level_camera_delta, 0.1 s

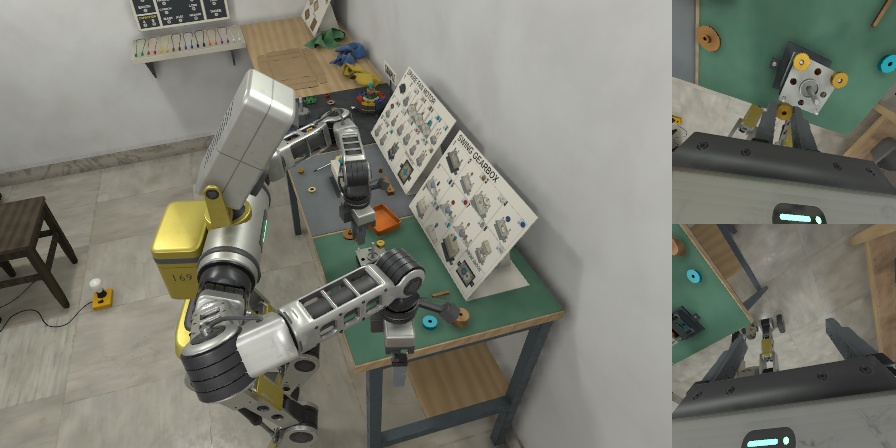R 69 763 497, 0 100 0, 0 0 -100, 110. L 15 889 930, 0 100 0, 40 0 -92, 21. Base. Camera 1055, -3 67 74, 100 5 0

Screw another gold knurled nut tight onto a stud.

L500510500499500500479 B500500500
